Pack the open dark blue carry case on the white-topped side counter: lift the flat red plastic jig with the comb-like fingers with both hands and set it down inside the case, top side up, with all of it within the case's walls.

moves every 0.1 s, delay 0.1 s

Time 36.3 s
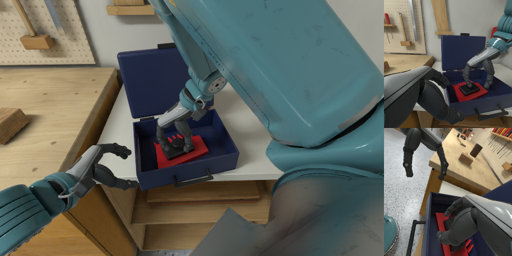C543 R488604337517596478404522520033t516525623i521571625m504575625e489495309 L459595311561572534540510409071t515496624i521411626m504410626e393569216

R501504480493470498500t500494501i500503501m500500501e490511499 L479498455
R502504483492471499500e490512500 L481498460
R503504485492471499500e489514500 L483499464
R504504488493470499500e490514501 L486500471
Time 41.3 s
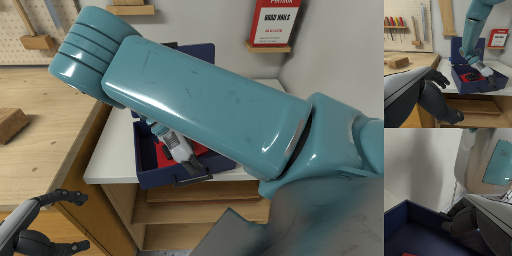C543 R503618337548587512527498404000t515544623i519559624m504559625e472527307 L447594286561572533539509408071t515496624i521411626m504410626e384564188

R521500503500495500500
R530500505501493500500t506534479e503495504
R537500507501491499500e504492504
R542500508500489499500e506493508
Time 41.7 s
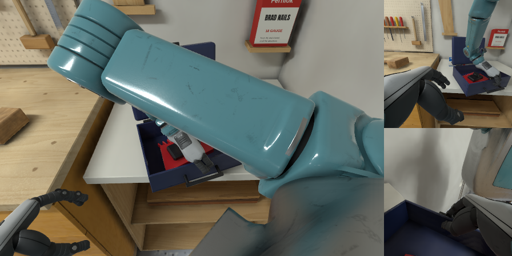C543 R513617339547587518537499407000t515544623i520558624m504559625e473525308 L447593286561572533539509408071t515496624i521411626m504410626e384564188

R545500510500488500500e507494510
R545500511500488500500e509494513
R545500512500489499500e512494517
R544501514500489499500e515494520
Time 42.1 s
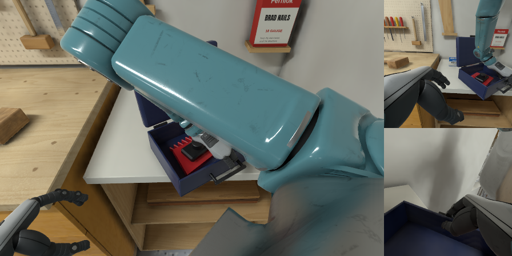C543 R531618344543587525552499415000t515544623i520558624m504559625e477522313 L447594286561572533539509408071t515496624i521411626m504410626e384564188

R543501516500488499500e518496523 L501500500
R542501518500488500500e520494523
R542501520501488500500e521496523
R541501522501488499500
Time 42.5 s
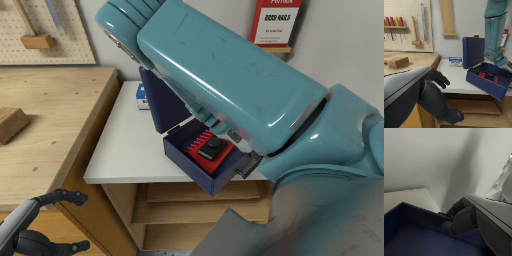C543 R547617351538587532566499425000t514544623i520558624m504559625e485519323 L447593286561572533539509408071t515496624i521411626m504410626e384564188

R540501524500488499500
R539501525500487500500
R538501527501487500500
R537501529501487500500
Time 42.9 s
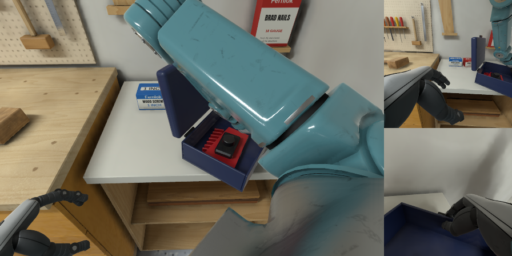C543 R562617362531587539579499439000t514544623i520558624m504560625e491522330 L447593286561572533539509408071t515496624i521411626m504410626e385564188

R535501532501487499500
R532501533501487499500
R530501535501486500500
R528501537501486500500
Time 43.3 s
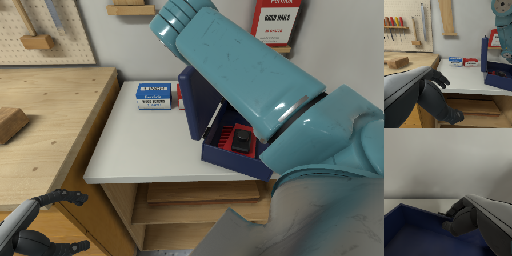C543 R574617375523587544589499455000t514544623i520558624m504560625e499526337 L447593286561572533539509408071t515496624i521411626m504410626e385564188

R527502539501486500500
R525502540501486500500
R522501541501486500500t508534479i500478489m500486493
R519501543501486500500
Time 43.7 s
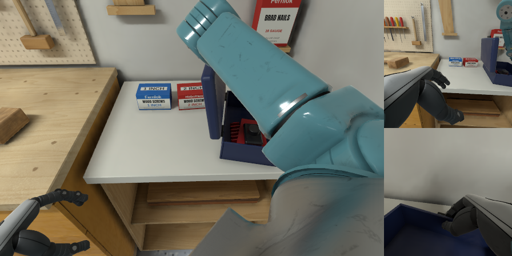C543 R584617391514586548597499474000t514544623i520558624m504560625e509529343 L447593286561572533539509408071t515496624i521411626m504410626e384564189

R518502544501486500500
R515502544501485500500
R513502545501485500500
R511502546501486500500
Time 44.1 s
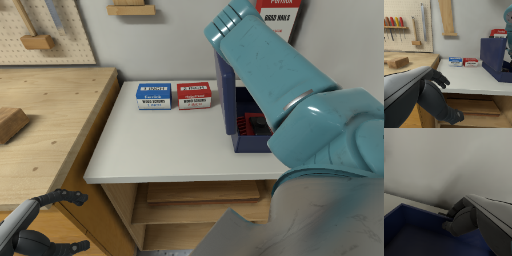C543 R590617408504586550600499495000t513544623i518558624m502560625e522532348 L447593286561572533539509408071t515496624i521411626m504410626e384564189

R508502547500486500500
R505503546500485501500
R503503547501485501500
R502502542501487500500
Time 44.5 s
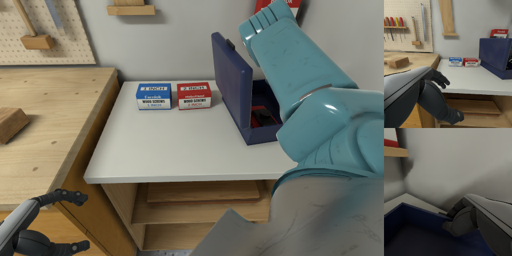C543 R592617426493587549599499515000t513544623i518558624m502559625e540534350 L447593286561572533539509408071t515496624i521411626m504410626e384564189

R501502532501491500500
R500502524501494501500
R499501521501494501500
R498501522501493500500
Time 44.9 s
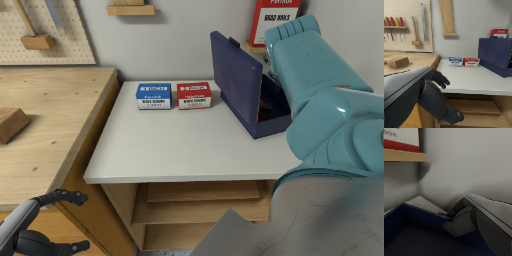C543 R592617436488587548597499526000t513544623i518558624m502559625e548540349 L447593286561572533539509408071t515496624i521411626m504410626e384564189

R497501524501493500500
R496501522501494501500
R495502518501494501500
R495501512
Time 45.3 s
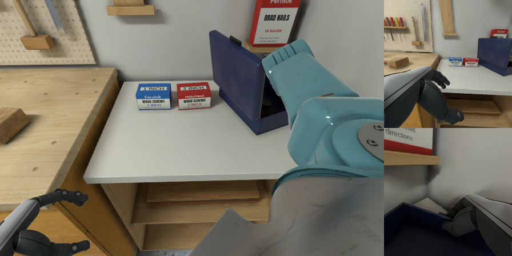C543 R591618443484586548594499534000t513544623i518558624m502559625e552552348 L447593286561572533539509408071t515496624i521411626m504410626e384564189

hold
R497501503
R497501502500499500500
hold
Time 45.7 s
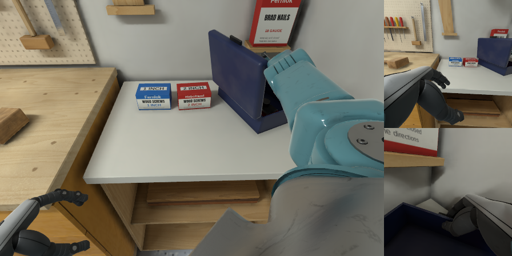C543 R590618444483586548593498536000t514544623i518558624m502559625e553554347 L447593286561572533539509408071t515496624i521411626m504410626e384564188

R498501501500500501500
hold
hold
Rt505520491i501487495m501493497
Rt500502500i500499500m500499500
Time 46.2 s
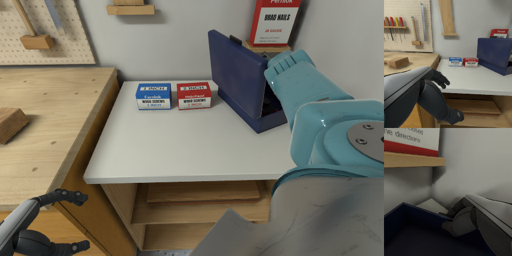C543 R590618444483586548593499536000t514544623i519558624m502559625e553554347 L447593286561572533539509408071t515496624i521411626m504410626e384564188

Rt500499500i500501500m500501500
Rt500499500i499501500m500501500
Rt500499499i500502499m500502499
Rt500498500i500502500m500502500
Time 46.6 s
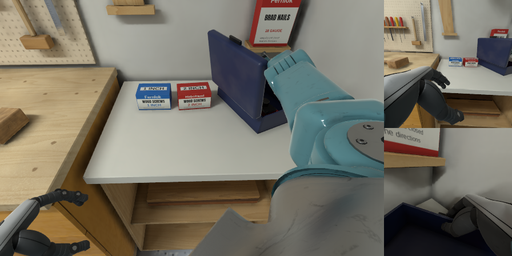C543 R590618444483586548593499536005t513541623i518560624m502562625e553554347 L447593286561572533539509408071t515496624i521411626m504410626e384564188

Rt501490500i501506500m500505500
Rt501489501i502506501m501504501
Ri502504501m501501500
Ri502500501m501499500
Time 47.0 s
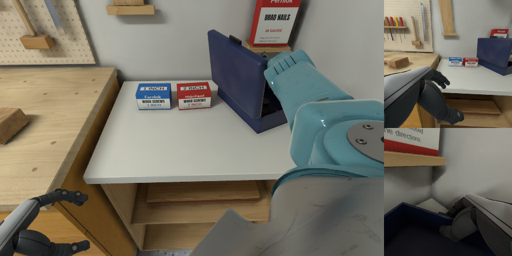C543 R590618444483586548593499536020t514531624i520566625m503566625e553555347 L447593286561572533539509408071t515496624i521411626m504410626e384564188

R500498500i501498500m501499500
R500492500
R500483500
R500472499e486470505
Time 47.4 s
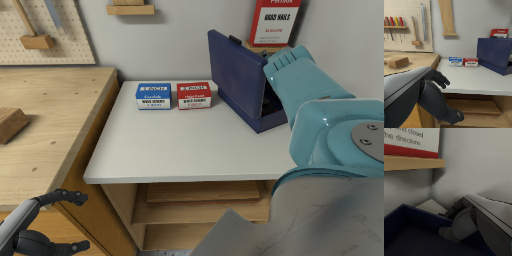C543 R590614444483586548593499536020t514530624i521565625m504565625e551550348 L447593286561572533539509408071t515496624i521411626m504410626e384564188

R498461496e481458505
R495451490t501499500e478444502 Le500500500
R492449480t501493500i500506500m500506500e479433495
R489452470t501489500i500510500m500510500e480429486
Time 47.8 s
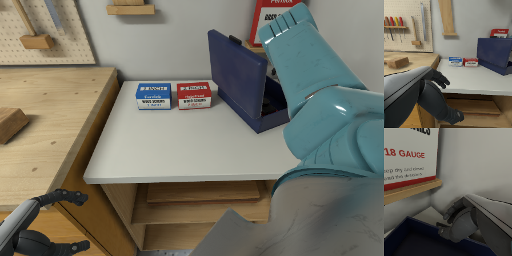C543 R588595440482586548593499536023t515528624i521566625m504566625e543527348 L447593286561572533539509408071t515496624i521411626m504410626e384564188

R487459463
R485466461
R485474464
R487481470
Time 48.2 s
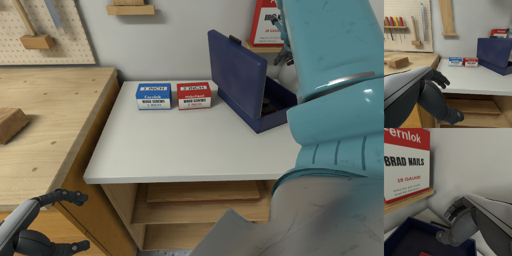C543 R583580424483586549593499536040t515519624i521574625m504575625e537501339 L447593286561572533539509408071t515496624i521411626m504410626e384564188

R490487478
R493492485
R496496492
R498498497
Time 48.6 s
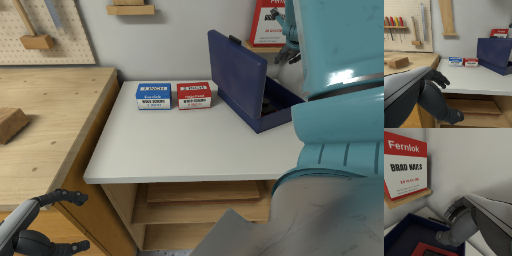C543 R580575417483586548593499536041t515519624i521574625m504575625e535494333 L447593286561572533539509408071t515496624i521411626m504410626e384564188

hold
hold
hold
hold
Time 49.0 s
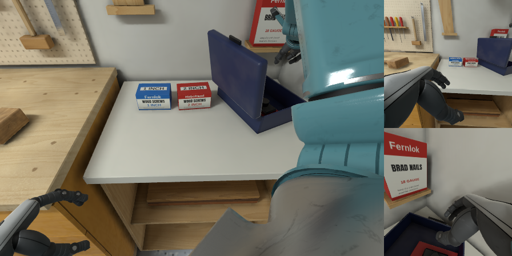C543 R579575416483586548593499536041t515519624i521574625m504575625e535494333 L447593286561572533539509408071t515496624i521411626m504410626e384564188

hold
hold
hold
hold
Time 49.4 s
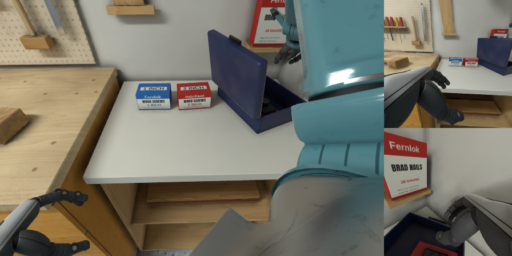C543 R579575416483586548593499536041t515519624i521574625m504575625e535494333 L447593286561572533539509408071t515496624i521411626m504410626e384564188

done
